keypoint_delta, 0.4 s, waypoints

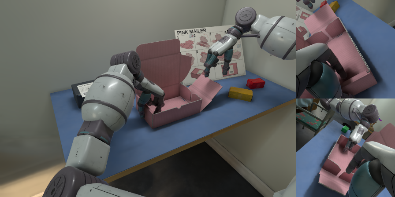R 299 395 830, -9 99 -4, -90 -10 -41, 62, tips 22 -5 154, 21 100 154, 8 54 93. L 7 515 686, -11 99 -6, -87 -13 -49, 26, tips 22 -24 153, 22 -88 153, 9 -54 83. Base. Camera 541, 0 54 84, 100 0 0

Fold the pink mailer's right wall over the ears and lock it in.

R543512523482502491491493495t500501499i500494500m501500500 L500512502506500503480498488t500490499i500504500m500498498 B500500500
